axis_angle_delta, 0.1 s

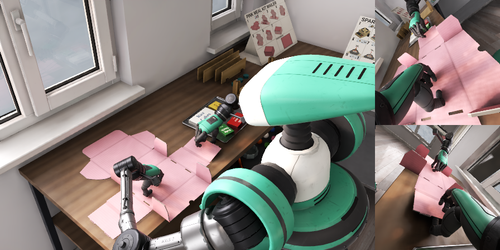R 525 -257 9, 8 27 -96, 25 93 28, 21, tips 16 22 107, 17 73 108, 6 43 74, -10 40 66, -21 39 60. L 520 44 -2, 0 -1 -100, -15 99 -1, 13, tips 17 -27 106, 17 -67 107, 6 -44 74, -10 -40 66, -21 -39 60. Base. Camera -190 661 998, 53 -60 -60, -75 -66 -1

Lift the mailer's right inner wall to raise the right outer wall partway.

right position: 0.1 0.8 1.2; gripper: 2.2; index: 0.0 0.0 0.0; middle: 0.0 0.0 0.0; ring: 0.0 0.1 0.0; little: 0.0 0.1 0.0
left position: -0.1 0.2 -0.9; rotation: 0.54 0.83 -0.16 0.5; gripper: 1.6; thumb: -0.1 0.1 0.2; index: -0.1 -0.2 0.3; middle: 0.0 0.0 -0.1; ring: 0.0 0.0 0.0; little: 0.0 0.0 0.1
base: 0.0 0.0 0.0
